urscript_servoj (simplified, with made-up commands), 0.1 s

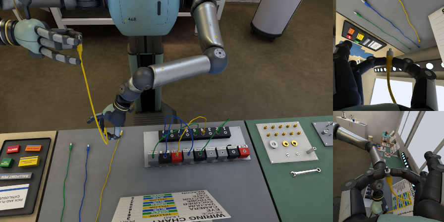R joints 110 75 -91 107 -15 57 166, 509 -174 703, 5 99 -13, 94 0 34, 6, tips 0 -14 128, 23 78 145, 0 10 130, -23 77 145. L joints 77 7 -82 86 -58 -20 15, 568 -189 305, 27 -52 -81, 80 59 -10, 7, tips 0 14 128, 23 -78 145, 0 -10 130, -23 -79 145. Torso joints 847. Base. Camera 974 -15 1049, -56 10 -83, 10 99 5
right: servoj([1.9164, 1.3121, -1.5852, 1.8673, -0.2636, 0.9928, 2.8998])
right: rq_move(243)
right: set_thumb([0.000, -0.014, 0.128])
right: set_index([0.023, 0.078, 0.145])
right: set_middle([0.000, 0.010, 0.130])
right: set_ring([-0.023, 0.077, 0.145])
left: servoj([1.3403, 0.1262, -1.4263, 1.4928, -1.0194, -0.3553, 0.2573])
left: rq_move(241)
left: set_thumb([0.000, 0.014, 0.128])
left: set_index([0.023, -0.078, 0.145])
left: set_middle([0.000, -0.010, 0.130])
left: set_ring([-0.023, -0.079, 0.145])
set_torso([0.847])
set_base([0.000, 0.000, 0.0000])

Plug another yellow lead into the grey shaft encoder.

right: rq_move(255)
right: set_thumb([0.000, 0.002, 0.118])
right: set_middle([0.000, -0.015, 0.112])
left: rq_move(255)
left: set_thumb([0.000, -0.002, 0.118])
left: set_middle([0.000, 0.016, 0.109])
set_base([0.000, 0.001, 0.0001])
